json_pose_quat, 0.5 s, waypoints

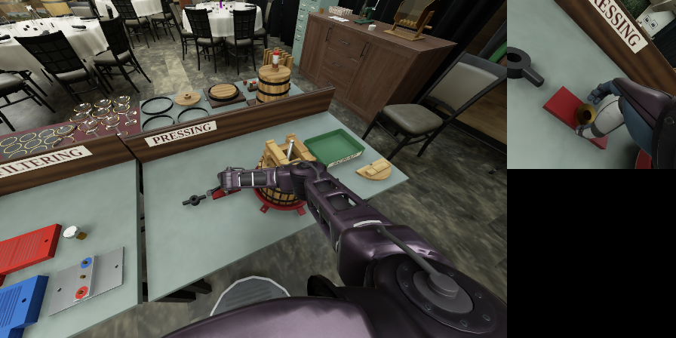R 557 4 792, 0 1 -100, 99 15 0, 50, tips 13 9 105, 20 71 106, 5 72 105, -9 34 54, -18 33 49. Base. Head -14 52. Camera 125 -20 1445, 60 -15 -78, -25 -97 0
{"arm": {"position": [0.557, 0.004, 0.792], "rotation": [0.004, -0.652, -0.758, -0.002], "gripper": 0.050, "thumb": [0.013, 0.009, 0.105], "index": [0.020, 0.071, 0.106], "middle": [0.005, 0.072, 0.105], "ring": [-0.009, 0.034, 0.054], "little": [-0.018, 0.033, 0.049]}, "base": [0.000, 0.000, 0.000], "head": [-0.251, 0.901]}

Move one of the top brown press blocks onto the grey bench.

{"arm": {"position": [0.537, -0.055, 0.933], "rotation": [-0.066, -0.419, -0.906, -0.006], "gripper": 0.056, "thumb": [0.013, 0.005, 0.105], "index": [0.020, 0.073, 0.106], "middle": [0.006, 0.074, 0.105], "ring": [-0.009, 0.034, 0.055], "little": [-0.017, 0.033, 0.049]}}
